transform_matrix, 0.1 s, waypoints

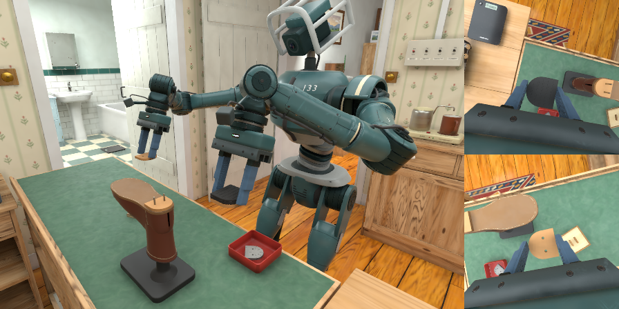R 559 -221 1069, 36 3 -93, 4 -100 -2, 53. L 605 195 1099, 37 2 -93, 3 -100 -1, 54. Base. Camera 923 530 1335, -66 -68 -33, -72 70 0
right matrix: 0.930 0.043 0.365 0.559 0.033 -0.999 0.033 -0.221 0.366 -0.019 -0.930 1.069; gripper: 0.053
left matrix: 0.930 0.031 0.365 0.605 0.027 -0.999 0.017 0.195 0.365 -0.006 -0.931 1.099; gripper: 0.054
base: 0.000 0.000 0.000

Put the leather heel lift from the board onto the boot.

right matrix: 0.929 0.040 0.368 0.578 0.030 -0.999 0.031 -0.174 0.368 -0.017 -0.930 1.077; gripper: 0.044
left matrix: 0.930 0.029 0.366 0.605 0.025 -1.000 0.015 0.196 0.366 -0.004 -0.931 1.099; gripper: 0.044
